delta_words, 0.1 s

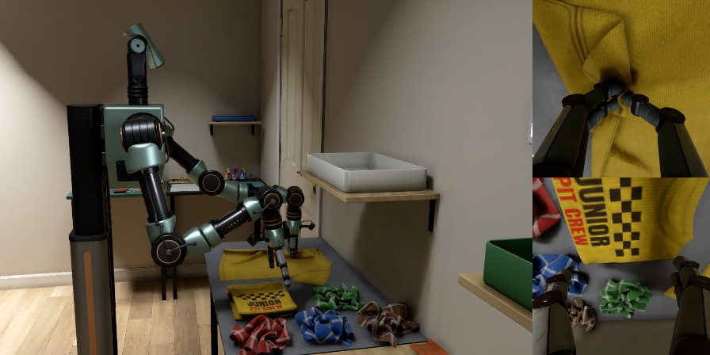R 47 539 1356, 17 99 5, -21 -1 98, 126, tips 0 -75 146, 12 74 147, -12 74 147. L 106 626 1770, -2 100 8, -7 8 -99, 0, tips 0 9 144, 12 -5 145, -12 -6 145. Base. Camera 1413, 0 18 98, 100 -1 0

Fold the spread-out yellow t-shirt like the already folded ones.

R right 0 L left 1 near 7 tipnear 1 open 38t500520501i500477501m500478501 B500500500
